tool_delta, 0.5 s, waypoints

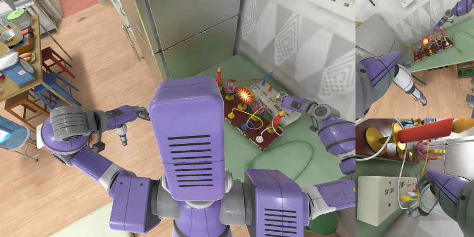R 449 816 525, 28 68 68, -91 -2 41, 44, tips 15 6 120, 15 87 121, 7 43 74, -10 40 66. L -228 495 260, 0 100 0, -64 0 -77, 96, tips 15 12 123, 21 -106 124, 4 -106 125, -13 -107 122. Base. Camera 924, -14 85 50, 99 17 0

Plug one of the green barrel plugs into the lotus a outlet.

R508499445503568500499t500500500i500501500m500500500r500500499 L500500500
